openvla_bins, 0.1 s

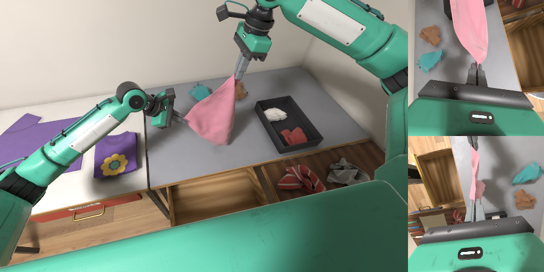R 102 -184 522, -19 61 77, -23 -79 57, 2. L -77 -60 656, 62 25 75, -7 96 -27, 2. Base. Head -12 54. Camera 1508, 0 -59 -81

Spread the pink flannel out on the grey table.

131 131 129 128 128 128 7 125 129 121 123 120 127 7 128 128 128 128 128
